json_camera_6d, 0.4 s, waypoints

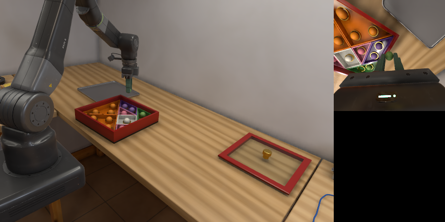R -185 -108 1174, -8 89 45, 7 -45 89, 23. Base. Camera 538, 9 -89 -44
{"arm": {"position": [-0.185, -0.108, 1.174], "rotation": [-0.994, -0.102, 0.031, 0.074, -0.445, 0.892], "gripper": 0.023}, "base": [0.000, 0.000, 0.000]}

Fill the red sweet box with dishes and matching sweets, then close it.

{"arm": {"position": [-0.127, -0.058, 1.086], "rotation": [-0.930, -0.224, 0.290, 0.358, -0.385, 0.851], "gripper": 0.022}, "base": [0.000, 0.000, 0.000]}
